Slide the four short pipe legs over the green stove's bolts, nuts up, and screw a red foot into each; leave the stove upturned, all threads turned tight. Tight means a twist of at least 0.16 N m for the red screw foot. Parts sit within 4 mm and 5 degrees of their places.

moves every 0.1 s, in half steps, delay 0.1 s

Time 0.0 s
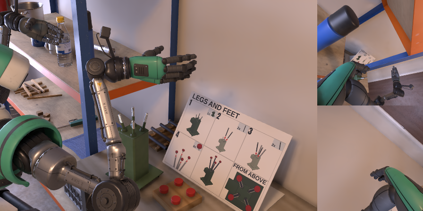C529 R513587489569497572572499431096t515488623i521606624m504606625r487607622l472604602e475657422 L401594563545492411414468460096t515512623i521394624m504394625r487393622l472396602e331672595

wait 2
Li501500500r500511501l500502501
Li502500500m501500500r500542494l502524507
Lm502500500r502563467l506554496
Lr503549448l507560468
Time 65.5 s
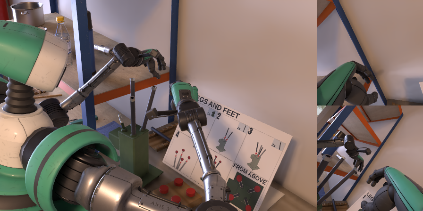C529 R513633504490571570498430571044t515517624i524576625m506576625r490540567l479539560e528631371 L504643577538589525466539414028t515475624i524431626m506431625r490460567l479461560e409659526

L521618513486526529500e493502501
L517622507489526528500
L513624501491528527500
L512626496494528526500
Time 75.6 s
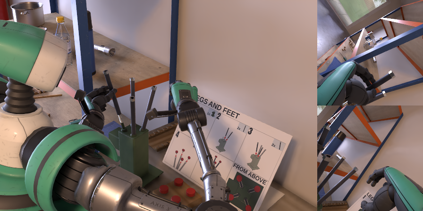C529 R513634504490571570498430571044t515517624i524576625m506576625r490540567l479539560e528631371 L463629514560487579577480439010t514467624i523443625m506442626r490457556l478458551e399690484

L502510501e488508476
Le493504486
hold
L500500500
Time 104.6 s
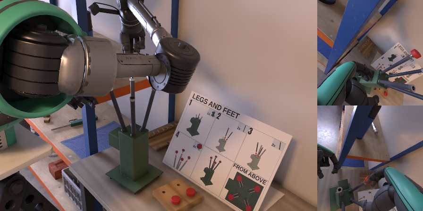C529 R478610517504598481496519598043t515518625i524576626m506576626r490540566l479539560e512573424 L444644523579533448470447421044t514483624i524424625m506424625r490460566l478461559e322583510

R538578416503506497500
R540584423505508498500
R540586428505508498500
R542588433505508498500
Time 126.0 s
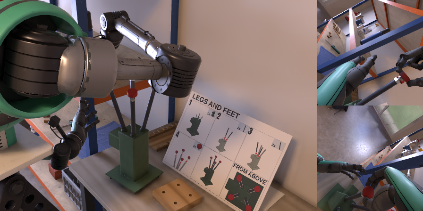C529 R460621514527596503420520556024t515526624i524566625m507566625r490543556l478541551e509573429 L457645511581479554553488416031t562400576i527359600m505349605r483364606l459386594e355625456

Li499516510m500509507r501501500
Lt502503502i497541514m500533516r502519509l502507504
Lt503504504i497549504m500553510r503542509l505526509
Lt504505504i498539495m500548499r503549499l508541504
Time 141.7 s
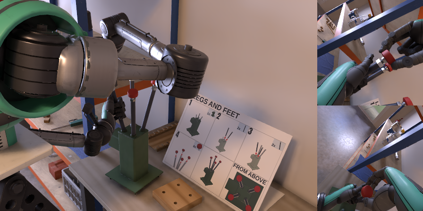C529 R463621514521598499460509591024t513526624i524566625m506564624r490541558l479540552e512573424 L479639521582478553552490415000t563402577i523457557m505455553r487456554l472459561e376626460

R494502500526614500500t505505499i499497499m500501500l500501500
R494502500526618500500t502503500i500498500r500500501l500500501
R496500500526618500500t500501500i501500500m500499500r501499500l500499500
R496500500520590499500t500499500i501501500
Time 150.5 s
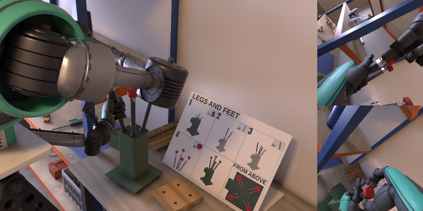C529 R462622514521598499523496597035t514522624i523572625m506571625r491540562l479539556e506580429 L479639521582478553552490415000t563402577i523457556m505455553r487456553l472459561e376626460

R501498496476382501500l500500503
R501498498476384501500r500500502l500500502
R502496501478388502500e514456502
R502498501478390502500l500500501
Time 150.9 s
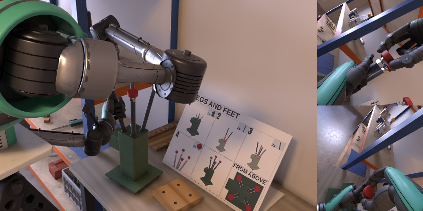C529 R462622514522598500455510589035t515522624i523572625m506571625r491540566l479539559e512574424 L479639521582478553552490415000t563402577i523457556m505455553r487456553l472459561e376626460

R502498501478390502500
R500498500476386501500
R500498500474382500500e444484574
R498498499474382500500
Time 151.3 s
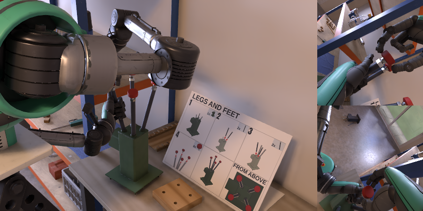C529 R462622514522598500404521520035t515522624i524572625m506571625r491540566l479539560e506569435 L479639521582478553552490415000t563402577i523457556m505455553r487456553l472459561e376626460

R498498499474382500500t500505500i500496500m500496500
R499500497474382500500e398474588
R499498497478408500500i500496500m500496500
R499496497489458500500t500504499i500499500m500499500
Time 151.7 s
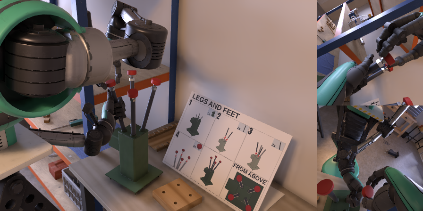C529 R462622514520598501418517445028t515525624i524568625m506567625r491540566l479539560e488564450 L479639521582478553552490415000t563402578i523457556m505455553r487456553l472459561e376626460

R500498496503518499500t501519494i499492498m500493497r499500498l500500498
R502500494515570500500t503534487i498485495m499486494r500500497l501500497
R502498494522604500500t504535486i498484495m499486494r500500497e595516426
R500498496523616501500i498483495m500486495r500500497l501501497
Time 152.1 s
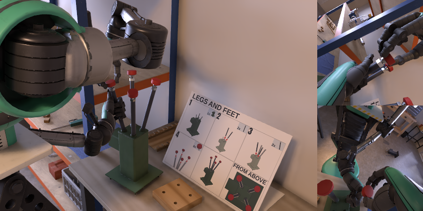C529 R462622514521598501407520468023t514528624i523566625m506565624r490540564l479539557e493566447 L479639521582478553553490416000t563402577i523457556m505455553r487456553l472459561e376626460

R499498497525618502500t505531488i498484495m500488495r500500497
R499498497527618502500t505526491i498488496m500490496r500500497l500500498
R497500497527616502500t505519494i498491498m500493498r500500497l500500498
R495500496525614502500t504514497i499494499m500496499l500500498e529532445
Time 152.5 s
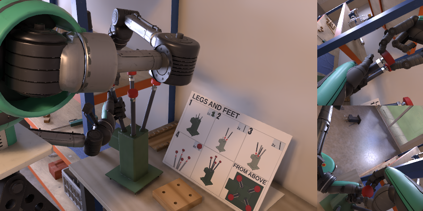C529 R463621514521598500414519548023t514527624i524566625m506565624r490540560l479540554e509568431 L479639521582478553552490415000t563402578i523457556m505455553r487456553l472459561e376626460

R497500497525612502500t503509498i499497499m500499500r500501497l500501498e509550463
R496500499525616502500t503506499i500498499m500499500l500501498
R496500499525618502500t504505499m501500500r499501499l500501499
R496500499527618502500t504506499m500499500r499501500
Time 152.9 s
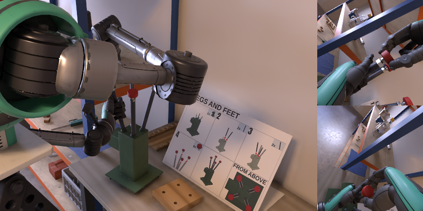C529 R463621514520598499484504599025t514526624i524567625m506566625r490541557l479541552e511576424 L479639521582478553552490415000t563402578i523457556m505455553r487456553l472459561e376626460

R496500499528618500500t502504500i499498500r500501500
R496500500526618500500t500501500i499500500m500499500r501500500
R496500500522598498500t500499500i500501500m500501500e436530556
R496500500512556498500t500499500i500502500m500502500
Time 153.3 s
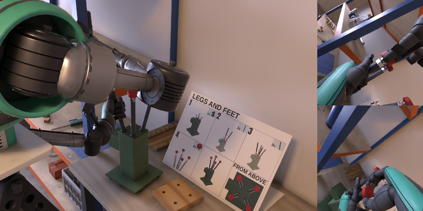C529 R462621514519598500551490586027t513525625i523568625m506566625r491541557l478541552e503583430 L479639521582478553552490415000t563402578i523457556m505455553r487456553l472459561e376626460

Rt501498500i500503500m500502500
R501500498501504498500t500497500i500503500m500502500
R501498496i500501500
R501498498
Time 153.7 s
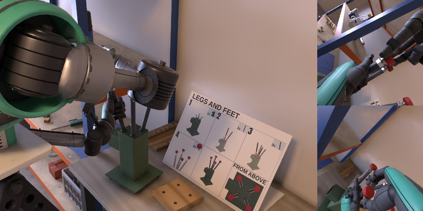C529 R462622514521598500563487576033t513523625i524571625m506570625r491541557l478541552e498585435 L479639521582478553552490415000t563402578i523457556m505455553r487456553l472459561e376626460

Rt501499500m500501500r499500503l500499503
Ri500501500m500501500r499499504
R501498498496478500500m500501500
R501500498487436501500t501500500m500501500r500499505l501498503
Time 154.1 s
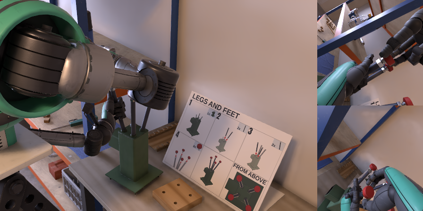C529 R462622514521598500560487579034t514522624i524571625m506571625r490540561l478540555e499584434 L479639521582478553552490415000t563402578i523457556m505455553r487456553l472459561e376626460

R503500499478400500500l501498503e565464446
R503498497477384499500r500501503
R501498496476382501500r500500502l500500502
R501498498476384501500
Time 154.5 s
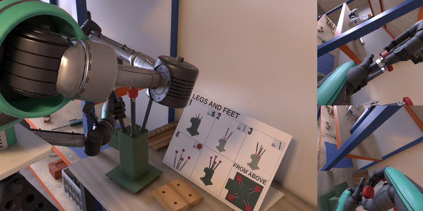C529 R462622514521598500491502600035t515522624i524572625m506572625r490540565l479538558e510577425 L479639521582478553552490415000t563402578i523457556m505455553r487456553l472459561e376626460

R502498501476386501500r500500501
R502496501478388502500l500501501
R500496500477386504500
R500498500476384501500
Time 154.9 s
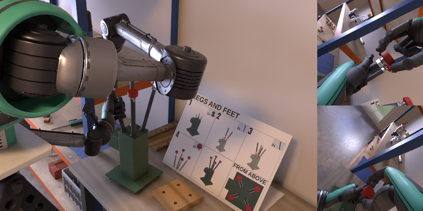C529 R462622514522598500424517563035t515522624i524572625m506572625r490540566l479539559e511572426 L479639521582478553552490415000t563402578i523457556m505455553r487456553l472459561e376626460

R500498500474382500500
R498500499474382500500
R498498499473380502500t500504500i500497500m500496500
R496500499474380500500t500505500i500496500m500495500e405460591
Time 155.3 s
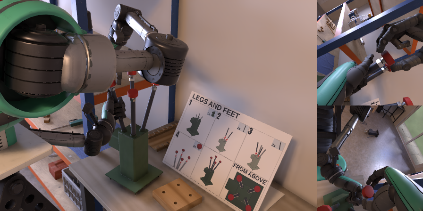C529 R462622514521598501403521484033t515523624i524571625m506571625r490540566l479539560e499570442 L479639521582478553552490415000t563402578i523457556m505455553r487456553l472459561e376626460

R499498497477396499500t500505500i500496500m500495500
R500496500t500503499i500501500m500500499
R499498497498498499500t501513497i499496499m500496498r500500498l500500498
R501498498511556500500t501522493i499491498m500492497r500500497e553502465
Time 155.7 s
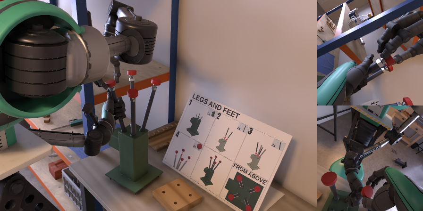C529 R462622514520598501420517442027t516525624i524569625m506567625r490540566l479539559e487565451 L479639521582478553552490415000t563402578i523457556m505455553r487456553l472459561e376626460

R501500496519596501500t503531488i498486496m499487495r500500497l501500497
R501498496523614501500t504531488r500500497
R499498497525618502500t504529489i498486496m500488496r500500497l501501498
R497498497527618502500t504527490m500489496r500500497l501501498
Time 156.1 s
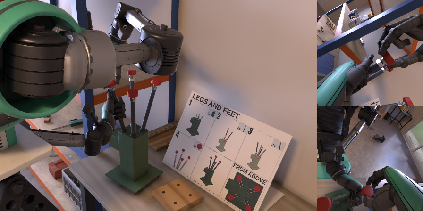C529 R463622514521598500402521502023t515528624i523567625m505565624r490540562l479539556e501566441 L479639521582478553552490415000t563402578i523457556m505455553r487456553l472459561e376626460

R497498497527616502500t503524492i499489497m500491497r500500497l500500498
R497500497525614502500t503519494i499492498m500494498l500500498e533530440
R496500499525612502500t503512497i500495499m500497499r500501497l500500498e513546458
R496500499525612502500t503509498i500497500m500498500l500501498
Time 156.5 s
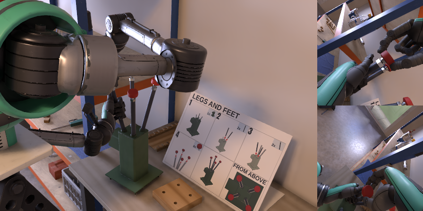C529 R463622514521598499442513581024t514527624i524567625m506565624r490540558l479540553e512572424 L479639521582478553552490415000t563402578i523457556m505455553r487456553l472459561e376626460

R496500499525612502500t503506499i500499500m501500500
R496500500525614502500t503506499r499502500
R496500500526616500500t503504500m500499500r500501500
R496500500526616500500t501502500i500499500m499499500
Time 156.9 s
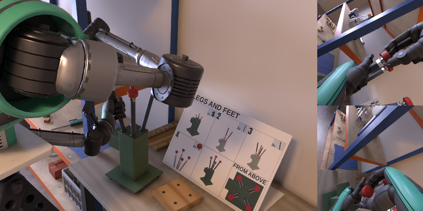C529 R463622514520598500506499600025t514526624i524567625m507566625r490542557l479541552e510577424 L479639521582478553552490415000t563402578i523457556m505455553r487456553l472459561e376626460

R496500500524610499500t501500500i500501500m499500500r500499500e432534561
R496500500516574498500t501499500i500502500m500501500r500499500
R498500499i500503500m500502500
R501500498501508498500t500498499i500503500m500502499
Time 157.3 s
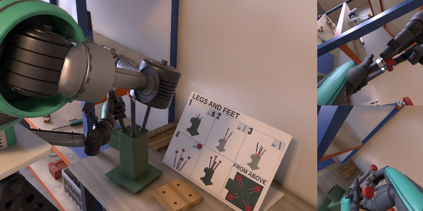C529 R462622514520598501563487577029t514524625i524569625m506568625r490541557l479541552e499584435 L479639521582478553552489415000t563402578i523457556m505455553r487456553l472459561e376626460

Rt500497499i500503500m500503499
Ri500501500m500502500
R501500498494474500500m500502501r500500502l500499503
R501500498485432500500t501500501r500501504
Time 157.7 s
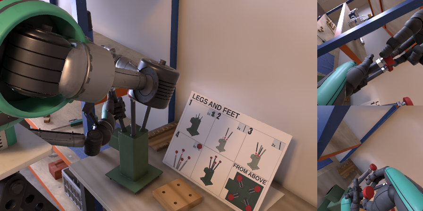C529 R462622514520598500559488580035t514521624i524571625m506571625r490541558l479540553e499584434 L479639521582478553552490415000t563402578i523457556m505455553r487456553l472459561e376626460

R503498497478398500500r500499505e566464444
R503498497477384499500r500499503l501498503
R501498498477382499500r500500502l501498503
R500498500476384501500m501501500r500500502
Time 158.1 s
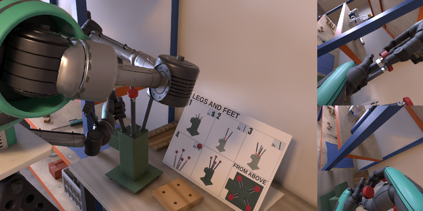C529 R462622514521598500499501600034t515522625i524571625m506571625r491540563l479539556e508578427 L479639521582478553552490415000t563402578i523457556m505455553r487456553l472459561e376626460

R502496501478386502500e517460494
R503496499478388502500r499500502l500501501
R503498499478390502500r499500502
R500498500475388503500l500501501
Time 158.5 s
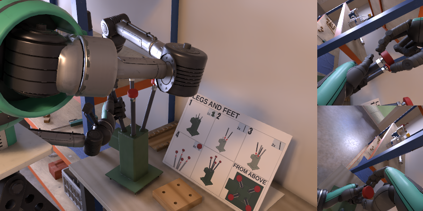C529 R462622514522598500424517562035t515522625i524571625m507572625r490540565l479539558e511571427 L479639521582478553552490415000t563402578i523457556m505455553r487456553l472459561e376626460

R500498500473384502500r500500501l500500501e451480573
R498498499474380500500l500500501
R498498499474380500500t500505500i500496500m500496500
R498498499474380500500t500506500i500495500m500495500
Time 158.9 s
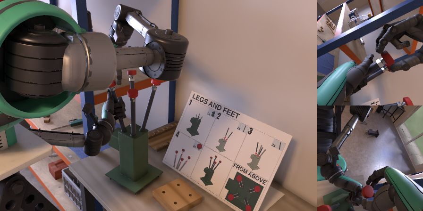C529 R462622514521598501402521494034t515522625i524571625m507572625r490540566l479539559e503568438 L479639521582478553552490415000t563402578i523457556m505455553r487456553l472459561e376626460

R499498497477396499500m500495500e401476574
Rt500507498m500499499r500500499
R500498496498500499500t501516495i499494498m499496498r500500497l501501498
R501500496512558498500t501521493i498492497m499494497
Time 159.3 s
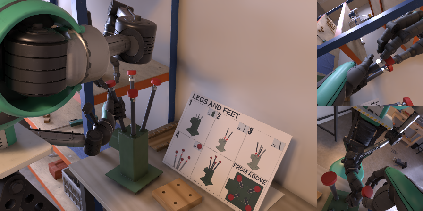C529 R462622514520598500419517444025t515526624i524567625m506567624r490540565l479539559e488565451 L479639521582478553552489416000t563402578i523457556m505455553r487456553l472459561e376626460

R501498496520596499500r500500497l501500497e590514433
R500498496525614502500t503521494i498491498m500494498r500500497l500500498
R499498497525616502500t504524492i499489497m500492497l500500498
R499498497525618502500t504525491i499488497r500500497l500500498
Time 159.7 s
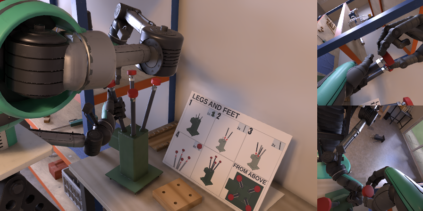C529 R463622514522598500403521513023t514528624i524567625m506566624r490540561l479540556e505568436 L479639521582478553552490415000t563402578i523457556m505455553r487456553l472459561e376626460

R496498499527616502500i498487496m500491497l501501498
R495498496527614502500t504523493i498488497m500492498r500501497l501501498e535522439
R495498496525612502500t504521494i498489497m500493498r500501497l500501498e514546456
R496498499525614502500t504519495i499491498m500494498l500500498
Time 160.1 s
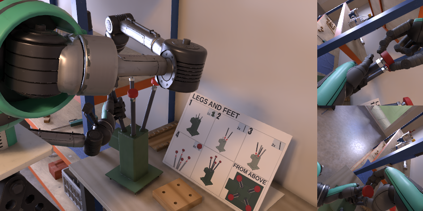C529 R463622514521598499442513580023t513527624i524566625m506566624r490541558l479541553e512572424 L479639521582478553552490415000t563402578i523457556m505455553r487456553l472459561e376626460

R496500500525616502500t504515496i499494499m500496499r500501498l500501498
R496498500528618500500t504511497i499495499m500497499
R496500500526618500500t503507499i499497500m500499500
R497500501526618500500t501502500i500499500m500499500r500500501l500499501
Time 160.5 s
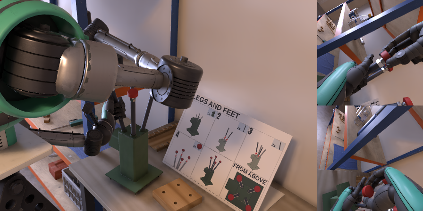C529 R463622514520598500518497598025t513527624i524567625m506566624r490542556l478542551e507580427 L479639521582478553552490415000t563402578i523457556m505455553r487456553l472459561e376626460

R497498501524608499500t500499500i500500499m500500499r500499501
R496498499516568498500i500501500m500501500e453518541
R498498499505528498500t501499500i500502500m500502500
Rt501498500i500503500m500501500
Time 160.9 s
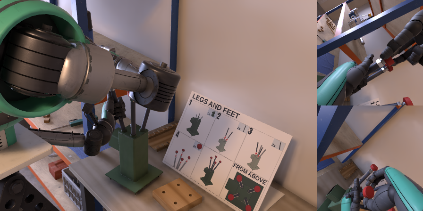C529 R462622514520598501563487577028t513525624i524568625m506569625r490541557l478540552e498585434 L479639521582478553552490415000t563402578i523457556m505455553r487456553l472459561e376626460

Rt501497500i500503500m500503500
Ri500501500
Rt501497500i500501500m500501500r500500502l500500503
R501500498498490499500t501499500r500499506l500499503
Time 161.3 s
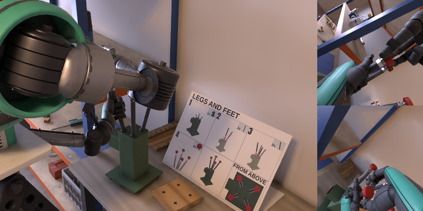C529 R462622514520598500563487577033t514522625i524570625m506571625r490541557l478540552e498585435 L479639521582478553552490415000t563402578i523457556m505455553r487456553l472459561e376626460

R501500498490450498500i500501500m500500501
R501500498481410499500l501498503
R503498497477388499500m500501500r500500502e564462444
R501498496476382501500r500500502l501499502
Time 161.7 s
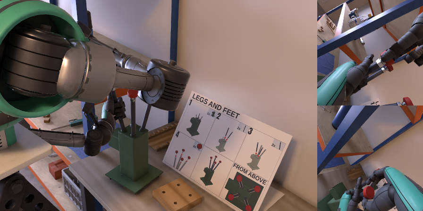C529 R462622514521598500517497598035t514521625i524571625m506571626r490540564l479538557e507580427 L479639521582478553552490415000t563402578i523457556m505455553r487456553l472459561e376626460

R501498498476382501500l500500502
R503498499476384501500r500500502
R502496501476386501500
R502496501475388503500l500501501
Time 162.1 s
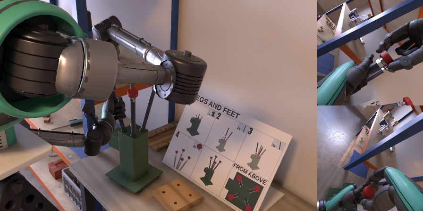C529 R462622514522598500450512586035t514521625i524571625m506572625r490540566l479538559e512575424 L479639521582478553552490415000t563402578i523457556m505455553r487456553l472459561e376626460

R500498500475386503500
R500498500475382503500
R498498499476380501500
R498498499476382501500t501503500i500499500m500498500
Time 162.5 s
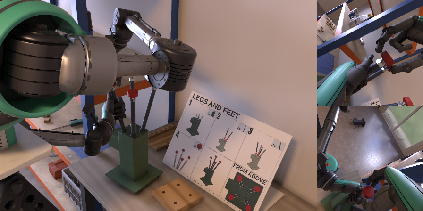C529 R462622514521598501403521511035t514521625i524571625m506572625r490540566l478539559e504571436 L479639521582478553552490415000t563402578i523457556m505455553r487456553l472459561e376626460

R499498497474382500500t501506500i500496500m500496500e409464591
R499498497474386500500m500496500e401454585
R498496499483426500500t500501500i500499500m500499500
R498498499494480500500t500509498i499498500m500498499r500501499l500500499
